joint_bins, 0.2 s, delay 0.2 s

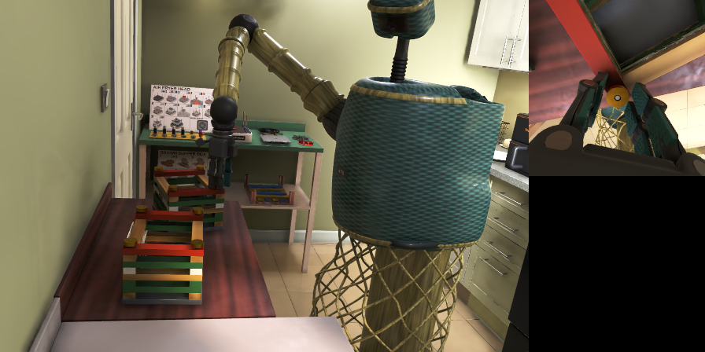R joints 140 44 36 134 107 58 113, 527 -197 164, 0 0 -100, -70 -71 0, 37. Torso joints 675. Base. Camera 990 1165 626, -40 -87 -29, -92 39 9

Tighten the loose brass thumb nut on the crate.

123 133 134 128 125 134 49 84 128 128 128 128
